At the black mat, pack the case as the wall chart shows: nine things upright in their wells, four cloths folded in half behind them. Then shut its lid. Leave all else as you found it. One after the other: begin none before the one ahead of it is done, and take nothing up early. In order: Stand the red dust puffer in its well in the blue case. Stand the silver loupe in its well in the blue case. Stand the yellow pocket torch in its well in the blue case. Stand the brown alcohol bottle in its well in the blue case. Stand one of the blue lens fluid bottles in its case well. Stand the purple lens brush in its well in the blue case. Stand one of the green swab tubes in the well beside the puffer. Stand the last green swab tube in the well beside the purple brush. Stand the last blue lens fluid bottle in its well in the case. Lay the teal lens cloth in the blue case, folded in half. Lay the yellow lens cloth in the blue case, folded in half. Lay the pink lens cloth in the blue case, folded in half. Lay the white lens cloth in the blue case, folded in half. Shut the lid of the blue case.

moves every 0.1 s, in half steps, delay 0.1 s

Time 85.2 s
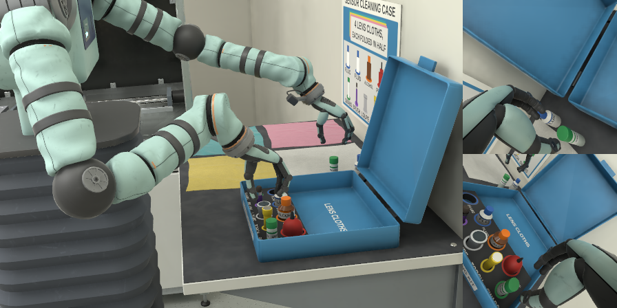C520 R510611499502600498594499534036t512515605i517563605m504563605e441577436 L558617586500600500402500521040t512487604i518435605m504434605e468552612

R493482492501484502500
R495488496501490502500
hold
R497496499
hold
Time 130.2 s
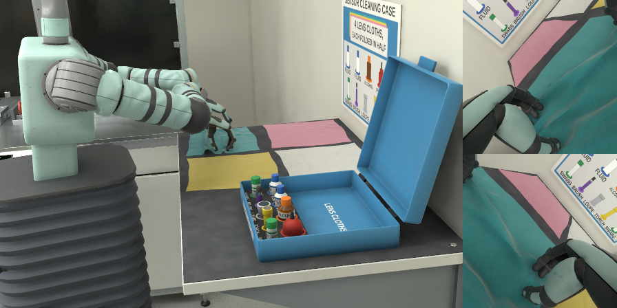C520 R483643660499600500600501509024t513521604i518558605m504557605e470594584 L478643707499600500400499490046t513487604i518426605m504432605e385593726

Ri499500500 Li500497499
Li500502500m500490500
Li500506501
Lm500494501
Lm499496502
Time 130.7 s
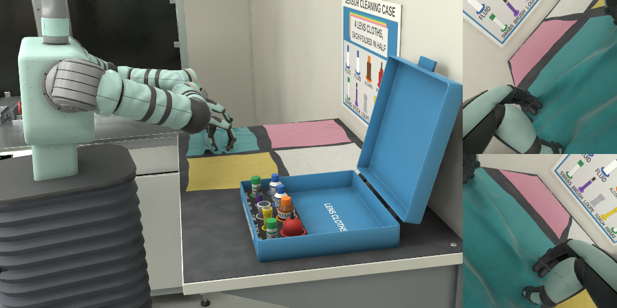C520 R483643660499600500600501509024t513521604i517557605m504558605e470594584 L478643707499600500400499490056t512493604i518424605m504424604e385593726

L499496498i500503500
Ri500499500m499500500 L502492499t500496500i500503500m500500501
L504490500t501487499i499507500m500505500
L506488499t501478497i499513499m500510499
Rm500499500 L506490499t502473494i499518498m500512498
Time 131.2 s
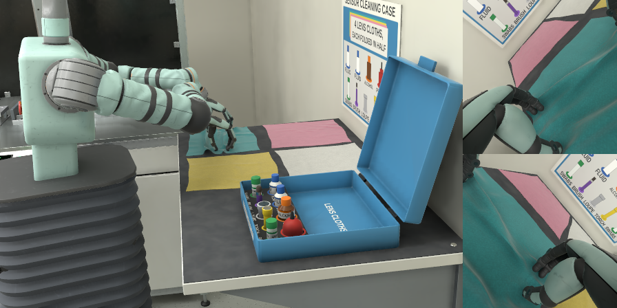C520 R483643660499600500600501509024t513521604i517557605m503557605e470594584 L479642708499600500400499490050t513489604i518429605m503424606e385592726

Rt500501500 L506494499t502476493i500517497m500513498
L503496498t499508502i501499501m500501500
Li501494502m500503501
Lm500502501
hold
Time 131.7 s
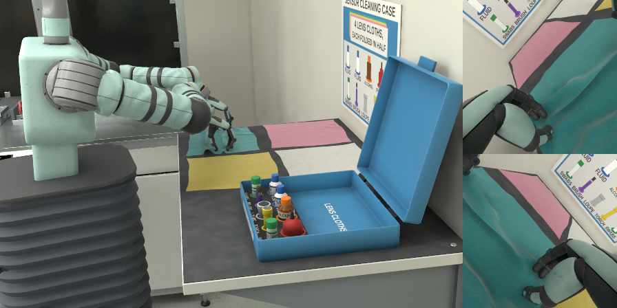C520 R483643660499600500600501509023t513521605i518557605m503557605e470594584 L480641708499600500400499490023t513474603i518442605m503435605e386592726

Lm500503500
Ri501500501m500501500 L499500498
L499504498
L498506497
L496506498
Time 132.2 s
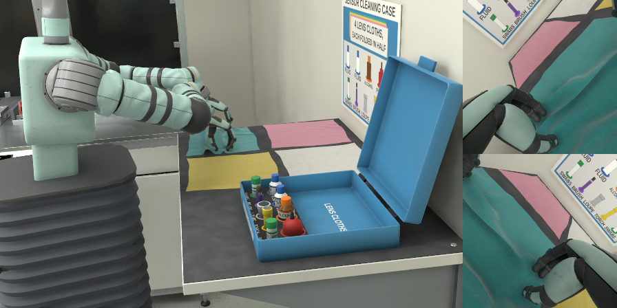C520 R483643660499600500600501509023t513522604i518557606m503557605e470594584 L480642708499600500400499490030t512482604i518439605m503439605e386593725

L497504499
Ri500499500 Li500501500
Rt500502500i499496499 L496502498t501496500i499504500m500501500
R496502498t501506499i499493499m500498500 Lt501487497i499509498m500504499
R494502497t501513497i499489497m500496499 L494502497t502477494i499516496m500507498
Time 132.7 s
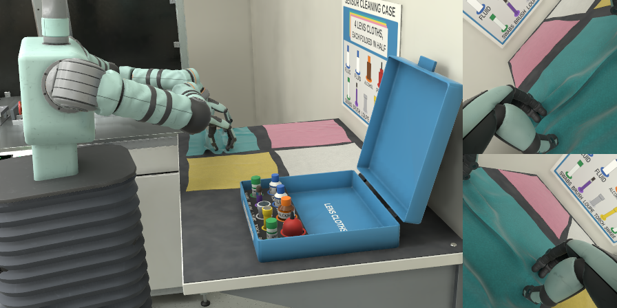C520 R483643660499600500600501509022t513523604i518556606m503558605e470594584 L480643708499600500400499491028t513480604i518439606m503440605e386593725

Rt502521493i499483495m500493498 L492502498t502476491i499519494m500509497
R492502498t502523490i499480492m501492497 L492500498t502482493i500516495m500508498
R492498498t502517492m501493497 L492496498t501490496i500509497m500507499
R494498497t502513494i500488495m500495499 L492496498i500509497
R495498496i500487495 L494498497t501491496i499511496m500504499
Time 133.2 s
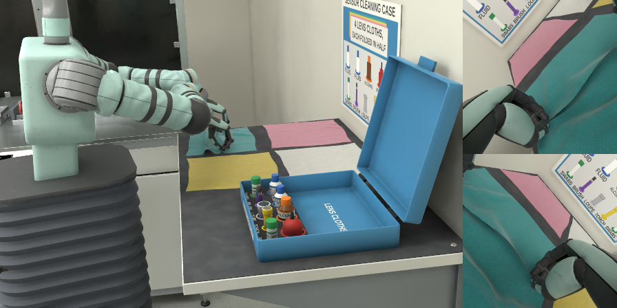C520 R482643660499600500600501509000t513539600i517547603m504548602e469594584 L478643708499600500400499490000t514460599i518452603m503451602e385593726

R495498496t502511495m500497500 L495498496t501490496i499512496m500504500
R495498496i499488495m500497499 L494498497i499513495
Rt502510495i498488495m500496499 L494498497t502489495i500514495m500503500
R495498499t503510495 L492498498t502487494i500515494m500504499
R495498499t503511495i496492496m500496499 L492498498
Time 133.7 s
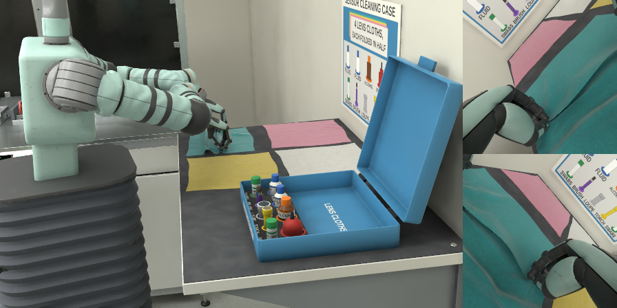C520 R481643660499600500600501509000t512543599i520540602m503546603e469595583 L477643707499600500400499490000t514460600i518453604m503455603e384593726

R494498497i497491496 L494500497
Rm501495498 Lt502490495i497512495m501504499
Rt506511495i500490496
Ri501490495 Lt500511506i500495503m500498503
Rt506512494 Lt502507505i503498502m500501502
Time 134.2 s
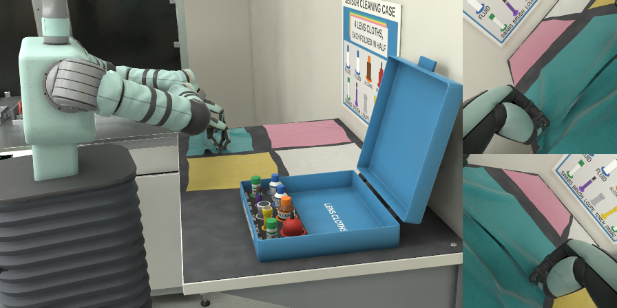C520 R480643660499600500600501509000t510543599i517538602m504546603e469595584 L476643707499600500400499490000t510457599i515458603m503456603e383593726

Rt505512494m500494498 L497498499i502499502
Lt502504504i501502501m500503501
Lt502503503i500503500m500504500
Rt505513493 Lt502502502i500505499m500505500
Ri499491495 Lt502499500i499503499m500502499
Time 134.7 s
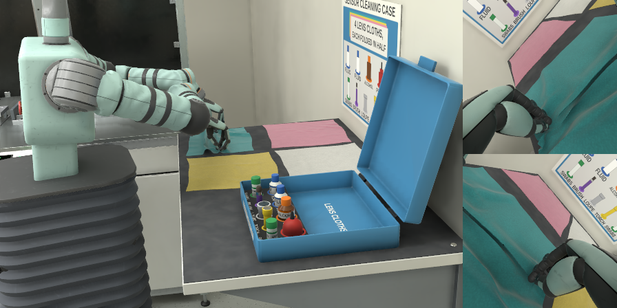C520 R480643660499600500600501509000t510543600i517538602m504546604e469595584 L476643707499600500400499490000t511459603i518456606m503458606e383592726

Lt503491496i498510496m501505497
Lt504481491i497517492m501508495
Lt505477488i498519491m501510495
Li498517491
hold
hold
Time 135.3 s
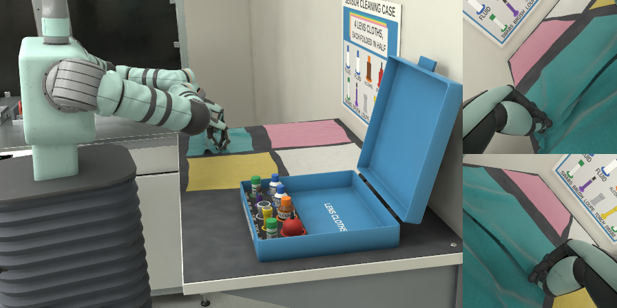C520 R480643660499600500600501509000t510543600i517538602m503546604e469595584 L476643707499600500400499491000t511456603i518461604m503458605e383592726

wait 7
R499496498 L498500497
R499494498 L498496497
R499490498 L497492499
R498484497 L499488498
R498482497 L498482497
R498480497 L498478497
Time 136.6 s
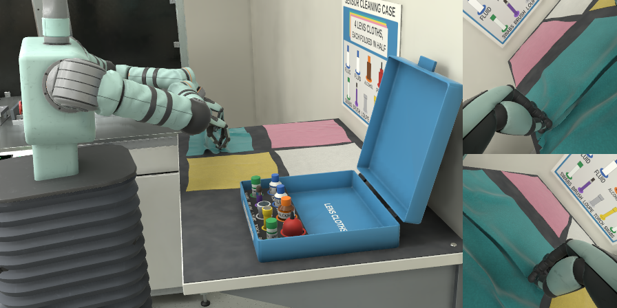C520 R480641660499600500600501509000t510543600i517538602m503546604e469594584 L476641707499600500400499491000t511456603i518461604m503458606e383592726

R498480497 L499478498
R499480498t502493505i500503503m500497501 L499480498
R499482498i500504503 L499482498t503498499i499503499m501503498
R499484498t503494504 L499484498
R498488497t503500501i500496499 L498488497t502499499i499503499
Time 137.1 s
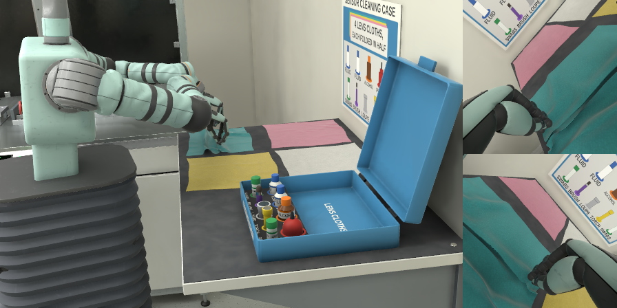C520 R480637660499600500600501509000t510541603i518542605m503546606e470593584 L476637707499600500400499490000t511457603i518459605m503458606e383589727

R500492496t504509496i499491496m501494497 L498492497
Rt505516492i499487494m501491495 Lt503496498i500505498
Rt505519490i498486493m501490495 Lt503494498i500506498m501504498
Rt506520489i499485492m500489494 L499496498t503492497i499508497m501505498
Rm500489494 Lt502496498i499504498m500504498
Lt502502501i499500500m500502499
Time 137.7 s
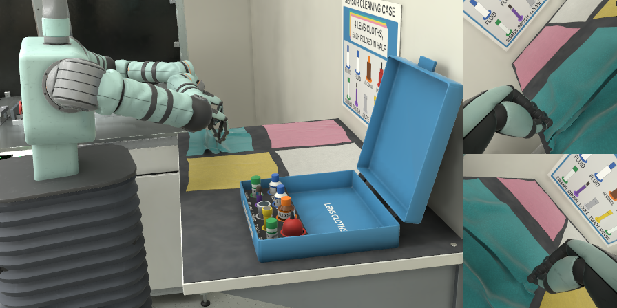C520 R480636660499600500600501509000t510543602i517537604m504546606e470592584 L476636707499600500400499490000t511458603i518460605m504458605e383588728

Ri499488493 Lt502498500i499503499m500503499
Lt504485493i498511495m501507496
Lt503495498i499506498m501504498
Lt502504501i499499500m500501499
Lt501505502m500501500
Lt502502501i499500500m500501499
Lt503493498i499505498m501504498
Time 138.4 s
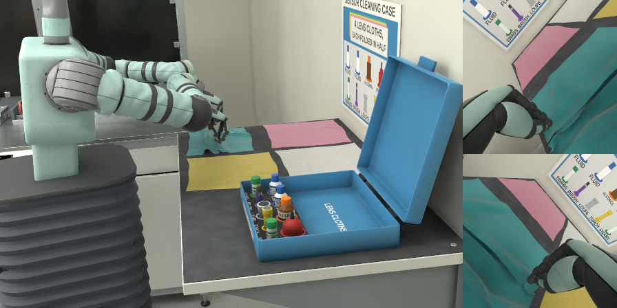C520 R480636660499600500600501509000t510543602i517536603m502545606e470592584 L476636707499600500400499490000t510459603i517460605m503457606e383588728

Lt503498499i500502499m500503498
Lt503496498i500504498m500504498
Lt503492496i499506497m500505497
Lt504486493i498510495m501507496
Ri499489494 Lt504483492i498512495m501508496
R501496497t505515493i499492496m501491496 L501496497t504487494i498508496m501507496
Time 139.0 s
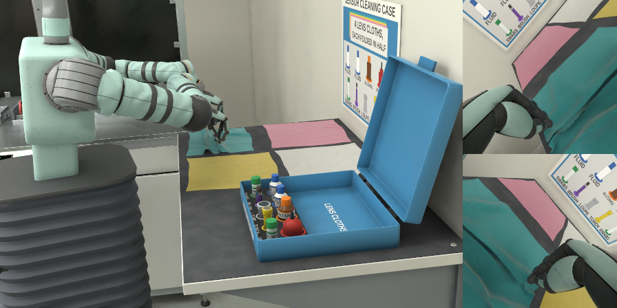C520 R480636660499600500600501509000t510543602i517536603m502545606e470592584 L476636707499600500400499490000t511457602i519462604m503458605e383588728

R503498498t504504498i500499499m501495497 L505498497t502497499i498502499m501504498
R512500500501500497500t503489502i501512503m501503499 L513500499501500497500t501510502i499493501m501496500
R521500500501500495500t503489503i501509503m501500500 L519500501501502495500t501511502i499492501m500497500
R528500500500500493500t503487503i500511502m500504500 L526500501500500493500t501510502i499491501m500495500
R536502502502500492500t503488503i500510501m500503500 L535502500501500490500t502511502i500490501m500496500
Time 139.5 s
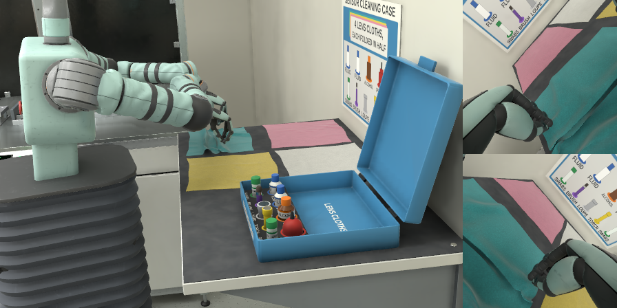C520 R484636660501600500600499509000t510540602i518542605m503547606e471592584 L480637708501600500400501491000t511460602i518460604m503456605e385590727

R539504503502500492500t502490501i500508500m501506499 L539504503501500490500m500495500
R540504502501500490500i500506500m501504500 L539504503501500490500t502506501i500494501
R540506502501500490500t500495500i500504500m500504500 L538506501501500490500t500506500i499495500m500494500
R536512502501498490500t500491500i500508500m500508500 L533512501501500490500t500510500i499490500m500490500
R525516499502498492500t500488500i500511500m500511500 L523516500502500492500t500514500i500487500m500487500
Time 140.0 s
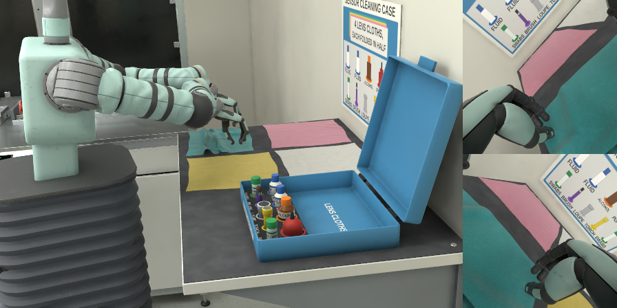C520 R496639662510600500599490509014t512526604i518553605m503553605e471590584 L491639709510600501401510491011t512472604i518449605m503449605e391595724

R511520498502500496500m500510500 L511518498i500489500
R503516498 L502516496
R499510498 L499510498
R498510497t500498501
Rt500496501 Lt501504501
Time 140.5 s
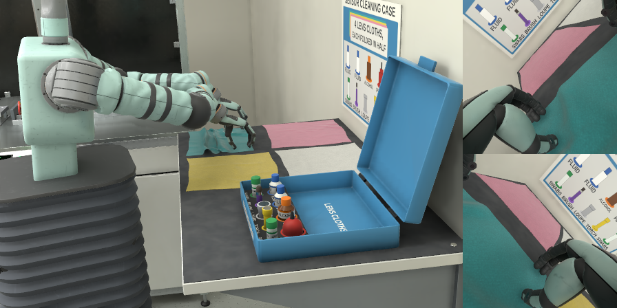C520 R498642662512599501599488510033t512518603i518563605m503564605e470591585 L494642709512599501401512491032t512482604i518436605m503437605e393598721

Lt501505501
Rt500494501 Lt501506501
Rt500494501 Lt501506501
R503508498t500493501 L500508500t501506501
Re502496503 L502510499t501507501
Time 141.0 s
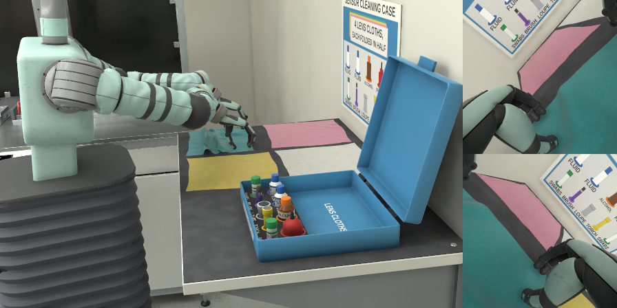C520 R498642662512599502599488510034t513518604i518563605m503564605e470591585 L494642709512599501401512491033t512483604i518436605m503437605e394598721

R506510499t500493501 L506510499
R513510499 L512510500t502506501
R518510499 L515510503t502505501
R521510500t501497501 L519510501
R523512500t501500501 L522512501500498500500t502499501
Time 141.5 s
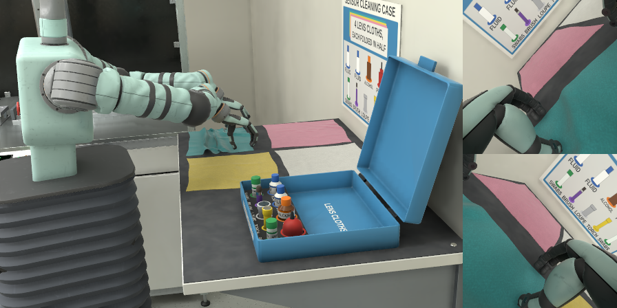C520 R501642662511599502599489510042t512509605i518563605m503564605e471590585 L496642709512599501401512491042t513492605i518436605m503437605e396598721

R523512500t501504501 L522512501t502495501
R525512499t501510501 L523512503t502490501
R528512500t502515501 L524512502t502484501
R528512500500502496500t502521500 L526512501t502479500
R530512499t502526500 L527512503t502475500
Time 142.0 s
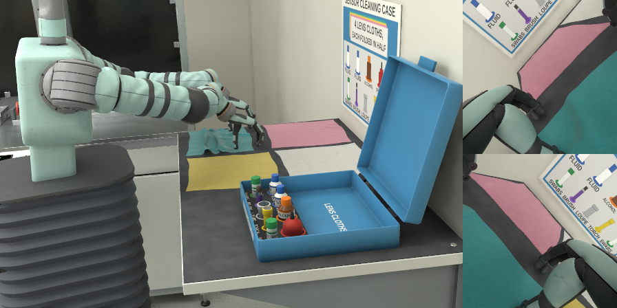C520 R505642663510599501599490510055t512497604i518563605m503564605e470588586 L501642710510599501401510490053t512502604i518436605m503437605e401598719

R528512500t502529499 L525512504t502472499
R526512501t503531497 L524512502t502470497
R523512500t503531496 L519512501t502471496
R518512499t504529495 L514512501t503474495
R512510497
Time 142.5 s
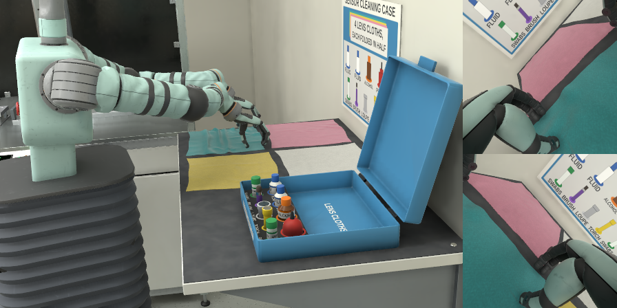C520 R510642663511599501599489509034t513518604i518563605m503564605e470587588 L505642710511599501401511490031t513480604i518436605m503437605e405598717

hold
Rt501504499 Lt501497499
Rt500498501 Lt500502501
R498500497t499494502 L499500498t499505502
Rt499490503 Lt499509503
Rt498487503 Lt499511503
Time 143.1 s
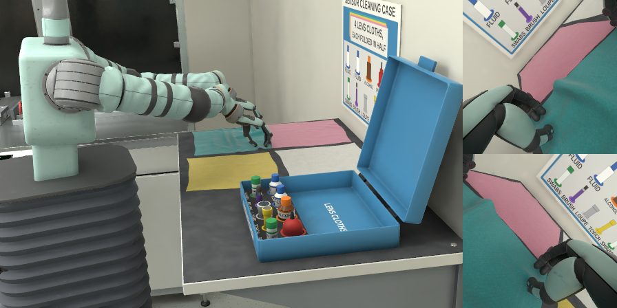C520 R511644664512599501599488509019t515532601i518563605m503564605e470588588 L507643711512599501401512490020t515470601i518436605m503437605e405598717

Rt498484504 Lt498514503
Rt497481504 Lt498516503
Rt497479504 Lt498518503
Rt497477503 L495504499t498520503
Rt496475502 Lt498521503
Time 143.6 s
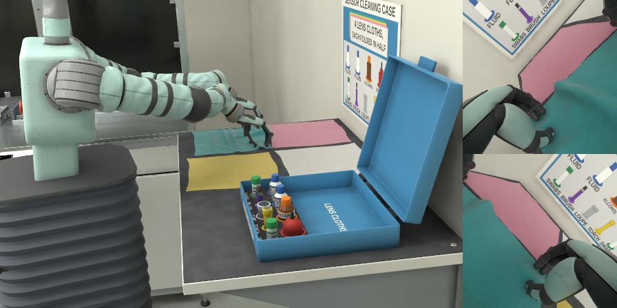C520 R512643663513599501599487509023t515528602i518563605m503564605e470587588 L507643710512599501401512490024t514474602i518436605m503437605e405598717

Rt496474502 Lt498522502
Rt496474501 Lt498523501
Rt496474501 Lt498523501
Rt496473500 Lt498524500
Rt496473500 Lt498523500
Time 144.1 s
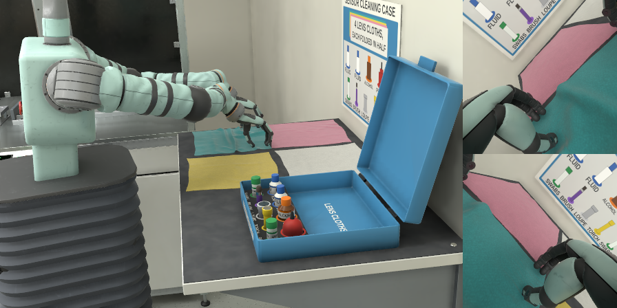C520 R512642663512599501599487509030t514521604i518563605m503564605e470587588 L507642710512599501401512490031t513480604i518436605m503437605e406598717

R492508498t496472499 Lt499523500
R492506498 L492506502t499523499
R492500498t496473498 L491500501
R492494498t497475497i500501500 L493494500t499522498m500499500
R487488498t501503499i500495499m500497499 L490488499t500496500i500505499m501502500
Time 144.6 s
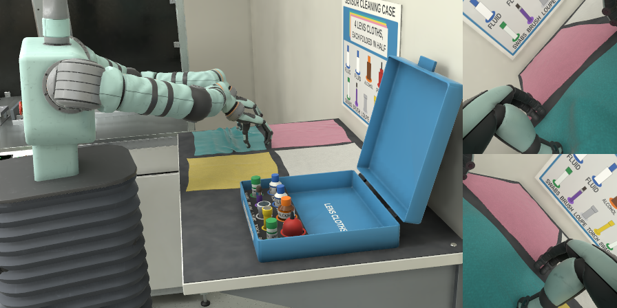C520 R512642663512599501599488509049t511502605i518563605m503564605e470587588 L507642710511599501401511490046t512495605i518436605m503437605e405598717

R481480495498500501500t503531498i499486497m500493498 L482480497501500502500t502473498i500512498m501506499
R474482492499500503500t504540496i499483496m500492498 L474482494500500504500t503461495i500517496m501509498
R470490492500500504500t501498500i500507501m500505501 L470490492t501503500i500493501m500496501
R468496493500500504500t500489501e502500496 L470494492499500505500t499511501m500493501
R468498493500500504500t500491501i501512502m500506501 L470496497t499508502i500492502m499498501
